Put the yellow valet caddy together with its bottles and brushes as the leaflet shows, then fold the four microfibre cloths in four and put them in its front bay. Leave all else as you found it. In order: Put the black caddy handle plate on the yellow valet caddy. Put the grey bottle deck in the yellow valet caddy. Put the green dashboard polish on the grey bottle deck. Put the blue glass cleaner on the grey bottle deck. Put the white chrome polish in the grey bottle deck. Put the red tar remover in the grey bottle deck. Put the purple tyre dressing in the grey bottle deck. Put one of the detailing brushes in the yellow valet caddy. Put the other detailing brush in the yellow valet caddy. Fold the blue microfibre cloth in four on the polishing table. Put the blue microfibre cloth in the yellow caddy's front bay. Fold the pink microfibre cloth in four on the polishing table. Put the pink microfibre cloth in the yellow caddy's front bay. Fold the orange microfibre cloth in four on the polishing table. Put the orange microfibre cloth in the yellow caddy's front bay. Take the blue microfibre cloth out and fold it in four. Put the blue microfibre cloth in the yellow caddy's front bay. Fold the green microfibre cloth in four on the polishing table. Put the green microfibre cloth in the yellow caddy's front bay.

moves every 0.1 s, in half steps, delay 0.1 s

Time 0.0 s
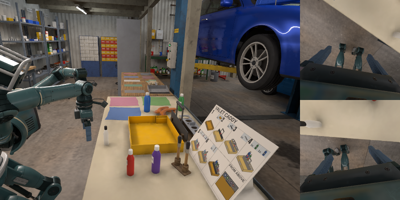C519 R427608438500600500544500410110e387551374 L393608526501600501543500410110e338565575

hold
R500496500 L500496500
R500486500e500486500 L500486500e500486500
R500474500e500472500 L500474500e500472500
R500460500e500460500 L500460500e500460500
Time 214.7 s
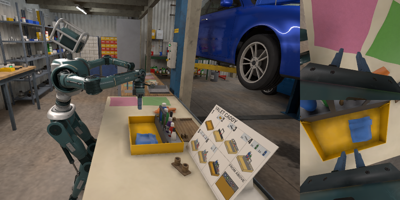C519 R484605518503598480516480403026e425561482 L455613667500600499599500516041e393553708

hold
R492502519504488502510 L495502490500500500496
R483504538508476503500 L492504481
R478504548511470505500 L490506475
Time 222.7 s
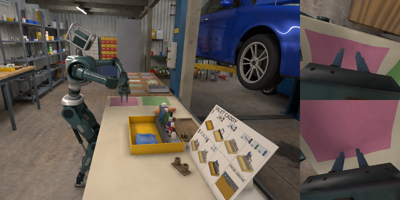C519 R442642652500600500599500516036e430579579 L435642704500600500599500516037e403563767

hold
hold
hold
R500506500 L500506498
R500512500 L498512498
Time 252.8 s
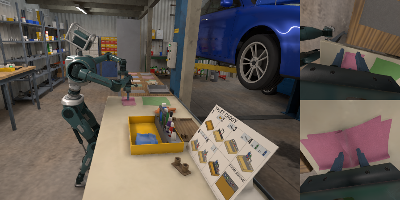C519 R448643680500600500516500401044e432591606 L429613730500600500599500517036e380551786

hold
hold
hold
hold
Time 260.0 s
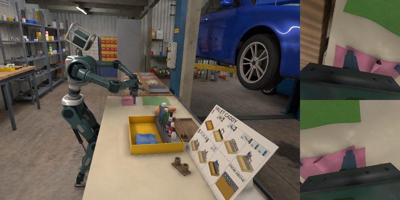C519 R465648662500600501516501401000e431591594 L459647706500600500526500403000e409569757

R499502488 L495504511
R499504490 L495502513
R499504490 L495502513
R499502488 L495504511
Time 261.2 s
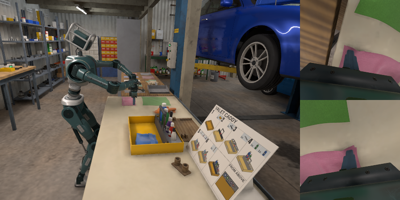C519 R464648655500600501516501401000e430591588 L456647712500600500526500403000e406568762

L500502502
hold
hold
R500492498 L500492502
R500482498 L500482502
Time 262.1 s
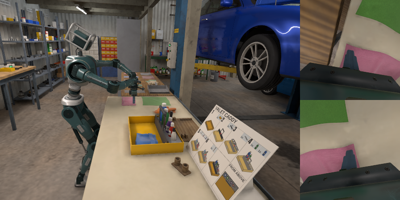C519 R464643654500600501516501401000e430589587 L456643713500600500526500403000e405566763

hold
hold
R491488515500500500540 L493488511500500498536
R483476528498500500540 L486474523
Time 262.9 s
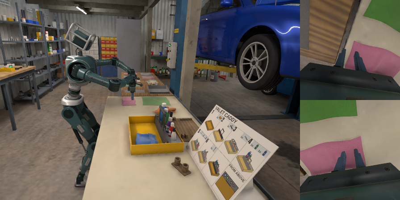C519 R460636662501600500516500401030e432587592 L452635719501600500526499403031e401562770

R476492542500500500536 L481468530
R476498544 L477468528
R476502544 L474470525
R476502544 L472470521
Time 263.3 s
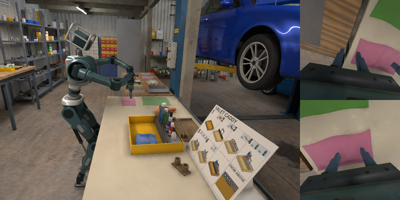C519 R455635671501600500516500401066e433587599 L448628725501600500526499403036e395559775

R474500547e504496538 L472470521
R476500542 L474472519
R487500527 L481482512
hold
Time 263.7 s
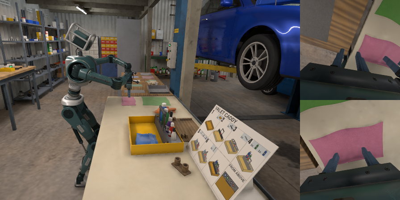C519 R450635680500600500516500401070e433587606 L442623729501600500526499403036e389557780

R500500500 L500500500
hold
hold
hold
R500514500
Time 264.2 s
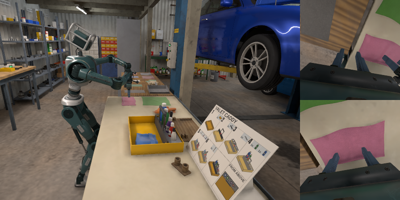C519 R450635681500600500516500401070e433587608 L442622729501600500526499403036e388556781

R500528500
R500536500
R500534502500498500500
R500522502
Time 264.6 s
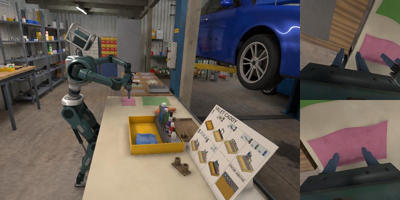C519 R450639681500600500516500401070e433589607 L442622729501600500526499403036e388556781

hold
hold
R500506500
R500514500
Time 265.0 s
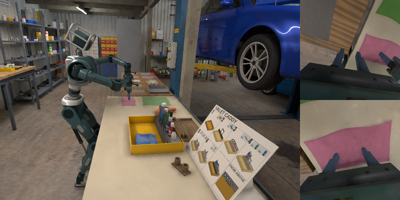C519 R450642681500600500517500401070e432591608 L442622729501600500526499403036e389556781

R500518498500500502500
R500516500
R500514500
R500514500
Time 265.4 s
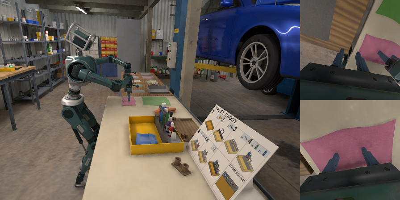C519 R450646681499600500517500401070e432592608 L442622729501600500526499403036e389556781

R500510498
hold
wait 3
R500504500
R500508500
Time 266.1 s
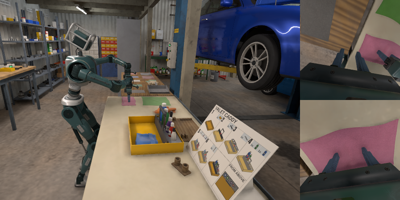C519 R450647681500600500517500401070e431593608 L442622729501600500526499403036e389556781

R500510500
R500508500
R500510500
hold
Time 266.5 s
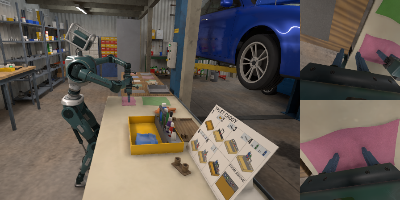C519 R450648681500600500517500401070e431593608 L442622729501600500526499403036e389556781

hold
R500508500498502500497
hold
R500508500500500500497
hold
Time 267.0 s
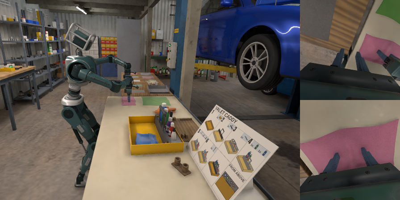C519 R450648681500600500516500401066e431593608 L442622729501600500526499403036e389556781

R500506498498500500497
R500508498
R500508498500500500497
hold
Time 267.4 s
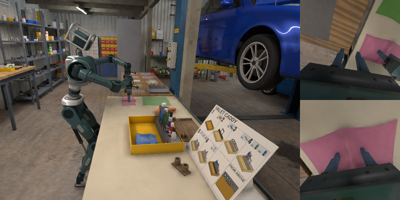C519 R450648681500600500516500401061e431593608 L442622729501600500526499403036e389556781

R500508498498500500497
hold
R500508498498500502497
hold
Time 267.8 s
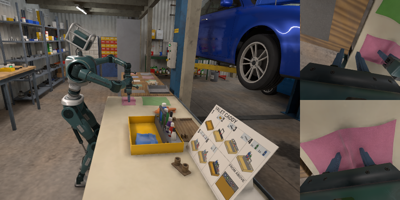C519 R450648681500600500516500401056e431593608 L442622729501600500526499403036e389556781

R500508498500500500497
hold
R500508498498500500497
hold
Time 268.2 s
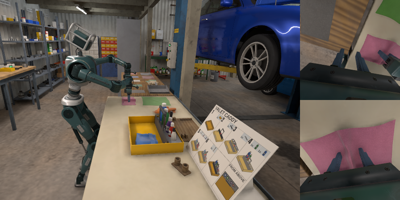C519 R450648681500600501517501401051e431594608 L442622729501600500526499403036e389556781

R500508498498500500497
hold
R500508496500500500497
hold
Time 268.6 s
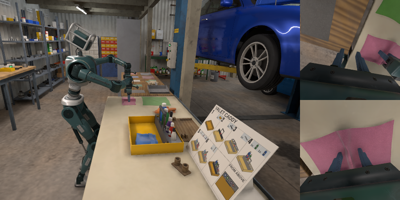C519 R450648681500600500517500401046e431593608 L442622729501600500526499403036e389556781

R500508498498502502497
hold
R500508498498500500497
hold
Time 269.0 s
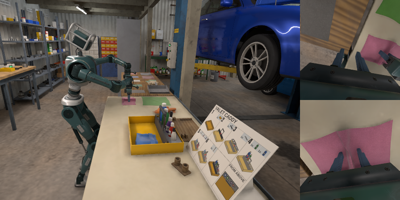C519 R450648681499600500516500401041e431593608 L442622729501600500526499403036e389556781

R500506498500500500497
R500508498
R500508498498500500497
R500508498498500500500
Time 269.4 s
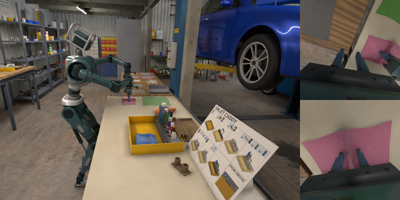C519 R450648681500600501516501401036e431594608 L442622729501600500526499403036e389556781

R500508498500500500497
hold
R500508498498500502497
hold
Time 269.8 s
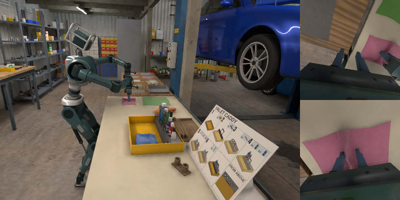C519 R450648681500600501516501401032e431594608 L442622729501600500526499403036e389556781

R500508498498500500497
hold
R500506498500500500497
hold
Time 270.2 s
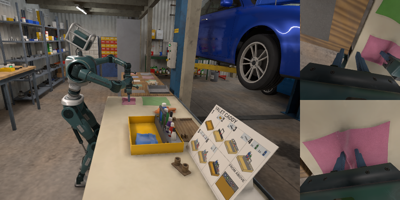C519 R450648681500600500517500401027e431594608 L442622729501600500526499403036e389556781

R500508498500500500497
hold
R500508498498500500497
hold
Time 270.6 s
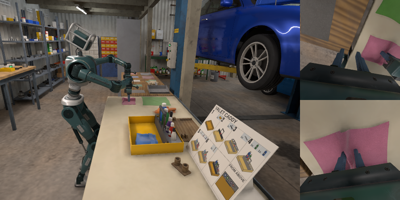C519 R450648681500600501517500401023e431594608 L442622729501600500526499403036e389556781

R500508498498500502497
hold
R500508498500500500497
hold
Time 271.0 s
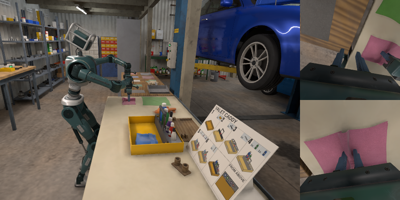C519 R450648681499600500517500401018e431594608 L442622729501600500526499403036e388556781

R500508498500500500497
hold
R500508498498502500497
hold
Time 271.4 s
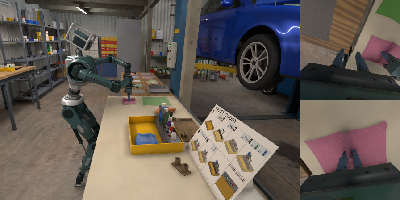C519 R450648681500600500517500401015e431594608 L442622729501600500526499403036e389556781

R500508498500500500497
hold
R500508498500500502497
hold
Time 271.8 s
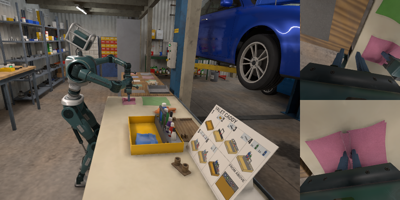C519 R450648681500600501516501401012e431594608 L442622729501600500526499403036e388556781

R500508498498500500497
hold
R500506498498500500497
hold
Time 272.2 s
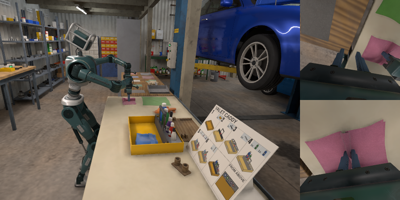C519 R450648681500600500516500401008e431594608 L442622729501600500526499403036e389556781

hold
R498504500
R498502500
R500500500
R500498500
R500494500
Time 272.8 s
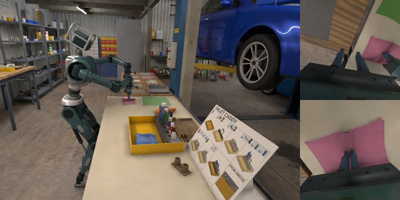C519 R449648681500600500516500401007e431593608 L442622729501600500526499403036e389556781

R500490500
R500484500502500500495
R500476500
R500468500
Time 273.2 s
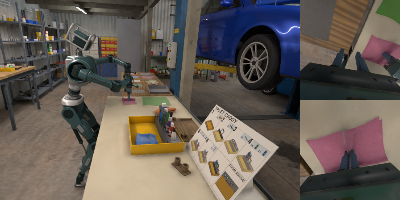C519 R449646681500600500516500401004e431593608 L442622729501600500526499403036e388556781

R500460500
R500456500
R500452500
R500452500
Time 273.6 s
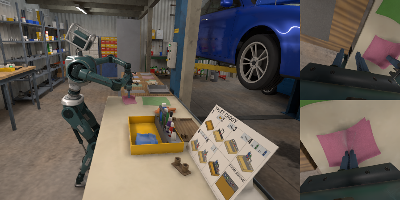C519 R450638681500600500516500401003e433590608 L442622729501600500526499403036e388556781

R500452502
R500454500
R500452500e506472503
R500452500e510456501
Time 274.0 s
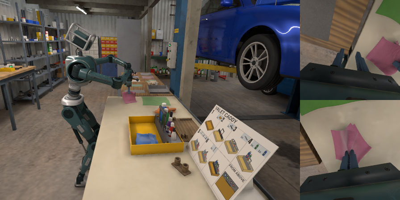C519 R450628681500600500516500401003e434585608 L442622729501600500526499403036e388556781

R500452500e510450499
R500458500e506464501
R500462500e504472504
R500470500e502480502
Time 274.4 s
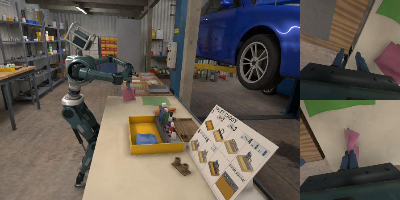C519 R450618681500600500516500401003e435577608 L442622729501600500526499403036e389556781

R500476500e502480500
R500486500e502482502
R500496500
hold
